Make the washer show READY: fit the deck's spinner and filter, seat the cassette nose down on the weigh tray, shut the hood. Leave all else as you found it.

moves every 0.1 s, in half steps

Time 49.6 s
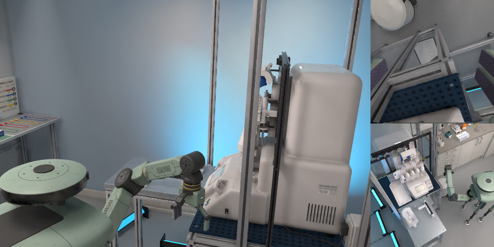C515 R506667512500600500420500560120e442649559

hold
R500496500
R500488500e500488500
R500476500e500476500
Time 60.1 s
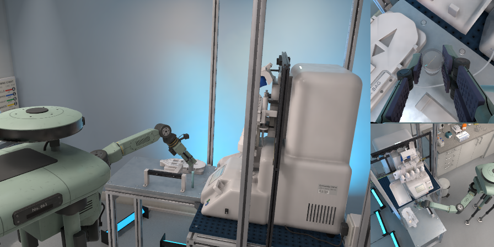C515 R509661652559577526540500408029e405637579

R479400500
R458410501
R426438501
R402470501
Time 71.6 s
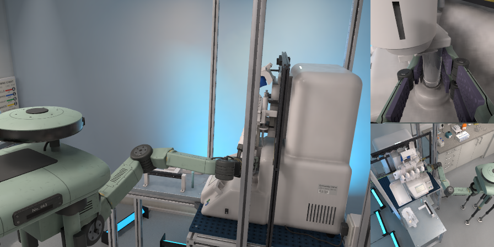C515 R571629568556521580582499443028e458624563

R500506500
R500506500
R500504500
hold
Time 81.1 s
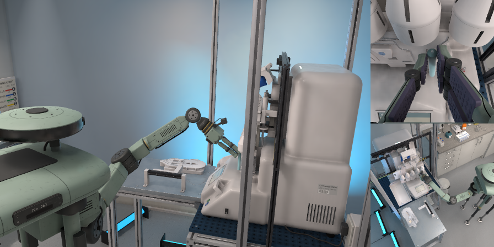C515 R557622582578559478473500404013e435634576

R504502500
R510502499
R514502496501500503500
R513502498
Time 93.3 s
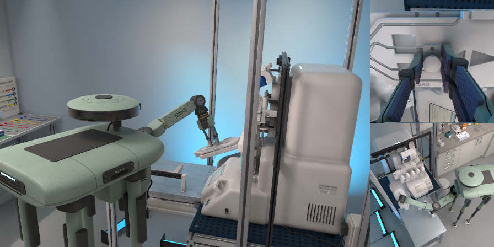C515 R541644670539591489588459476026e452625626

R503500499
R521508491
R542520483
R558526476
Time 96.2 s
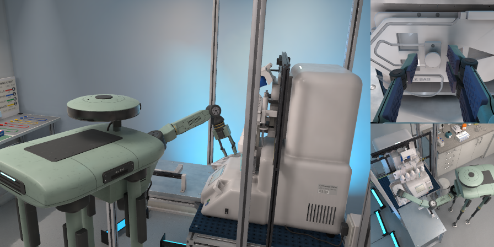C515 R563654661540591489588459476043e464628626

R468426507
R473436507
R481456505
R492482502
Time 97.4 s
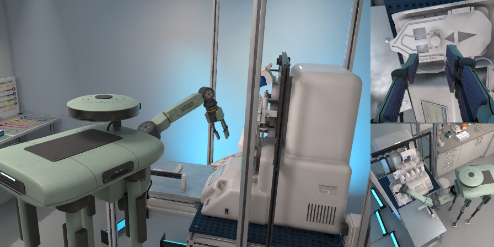C515 R550627660538592506585468457036e457616622

R450412474553526505460e444476489
R454410471552526502500e449486492
R461408468549524496500e452492495
R467406465543526490500
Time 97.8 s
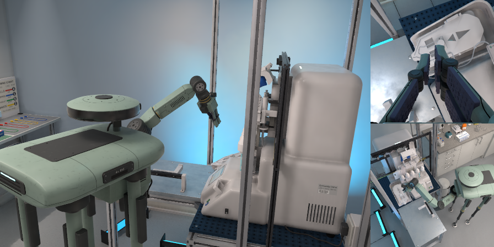C515 R540607653544584533574488434002e445612620

R476408461537526484500e452492491
R484408456533528480500e468512503
R491408451527528474500e478522510
R497406450522530469500e481522510
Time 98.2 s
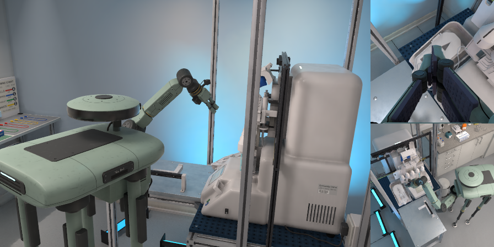C515 R537590645561568540559494420000e437613620

R500406447520530465500e484520507
R503406446518530464500
R506406446518532464500
R507408444518532464500
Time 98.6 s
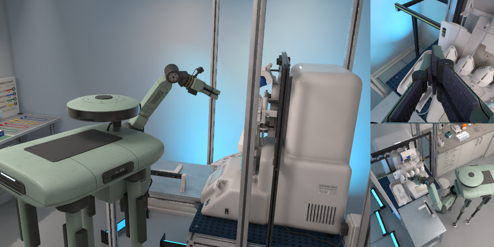C515 R537566632586540530535495406000e435617621

R513410445515530465500
R520410445514528464500
R532412445511528465500e547508511
R541416445510526467500e558504508
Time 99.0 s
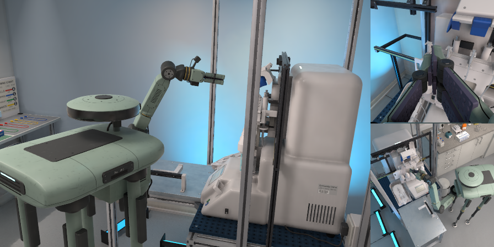C515 R542547619598514513514498401000e441619623

R550424446506524469500e561498503
R557426445504522470500e563494499
R562430448502520473500e567492495
R564434449502520473500e569492492
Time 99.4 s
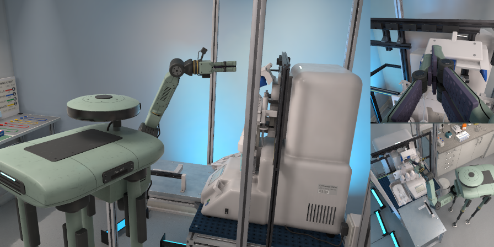C515 R553531608600494498498500400000e454617623

R554444457500516477500e562494489
R544456468499512481500
R524476482499506490500
hold
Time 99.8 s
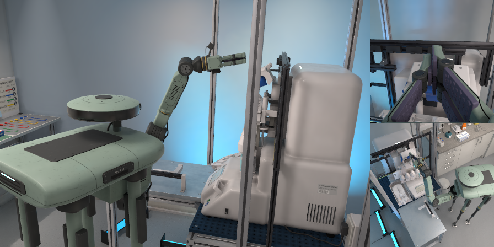C515 R560523602598483490490500400000e464615620

hold
R502502501
hold
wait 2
R503502499
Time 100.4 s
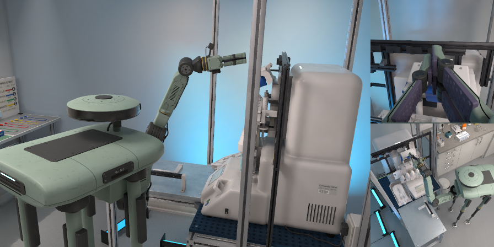C515 R560523602598483490490500400000e464616620

hold
hold
hold
R516510496
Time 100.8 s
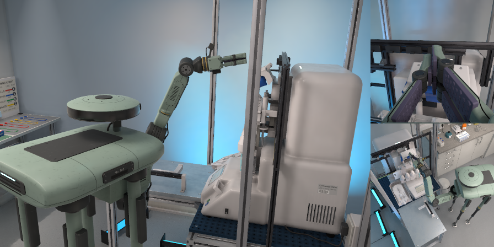C515 R561523602598483490490500400000e465616620

R536522490
R545528489
R541528489
R525528493
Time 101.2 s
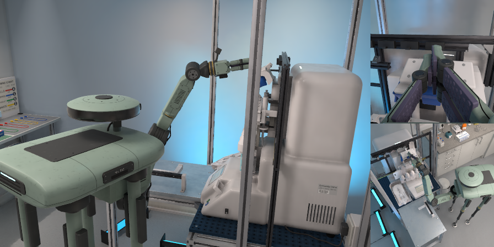C515 R569528599598483491490500400000e468618621

R511528497
R503528499
R500528500
R500530500500502500500
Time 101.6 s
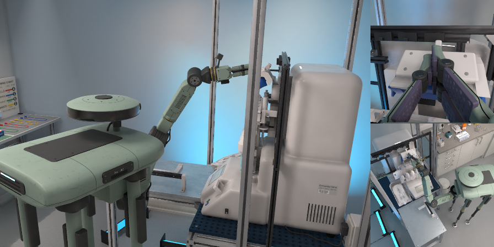C515 R570534599598482491490500400000e467622623

R502530501
R504530500
R505530499
R508532498e502522508
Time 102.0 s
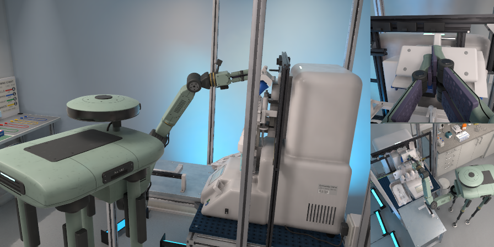C515 R570540599598482490490500401000e465627626

R508528498
R508516498
R505506499
hold
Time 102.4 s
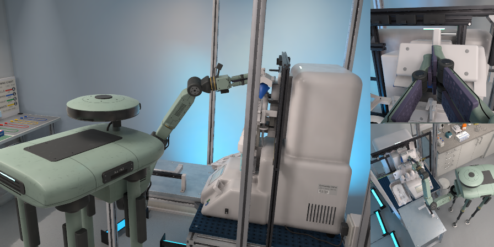C515 R570544599598482490490500401000e465630627

hold
R489496503
R470486508501500503540
R449482512500500500540
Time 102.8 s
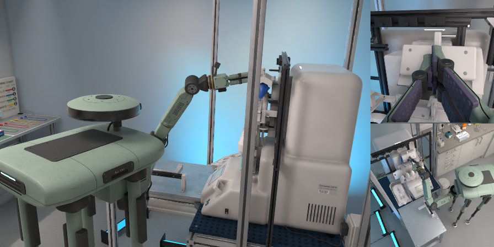C515 R568543600598483490490500401000e463630627

R435486513500500500540
R424498516500500500540
R415506516500500500540
R409508514500500500540e450528511
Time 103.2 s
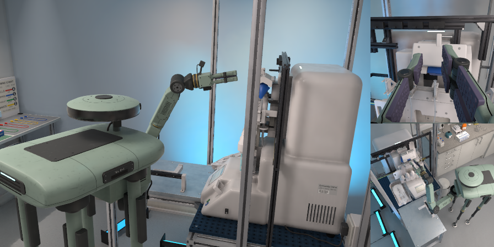C515 R551542603598482490490500401028e453632629

R410508513500500500540e454528508
R427508511502500501540
R447506509502500501540
R472502505499502502540
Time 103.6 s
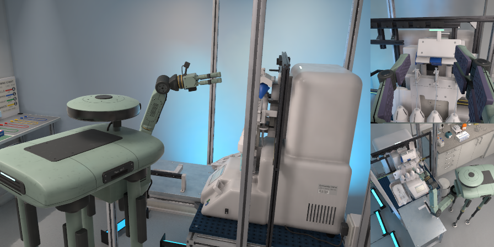C515 R534543606598482490490500400068e445637630

R492500502499502502540
R502500501500500500540
R500500500500500500538
hold
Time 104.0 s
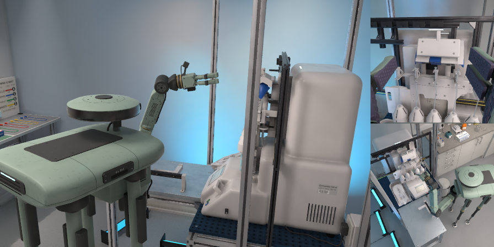C515 R534543606598483490490500401104e444638630

R500500500
hold
R500500500
hold
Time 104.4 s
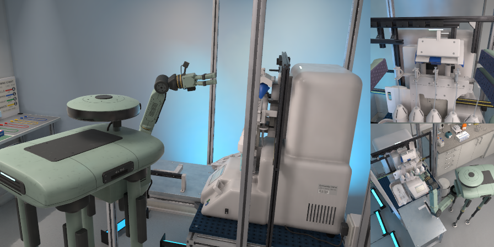C515 R534543606598483490490500401120e444638630

hold
hold
hold
hold
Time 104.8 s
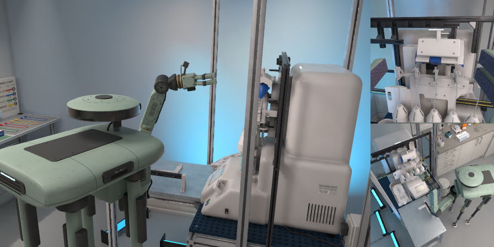C515 R534543606598483490490500401120e444638630

hold
hold
hold
hold
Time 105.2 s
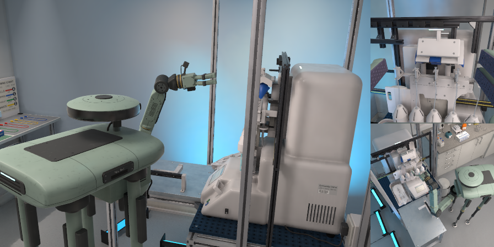C515 R534543606598483490490500401120e444638630

done
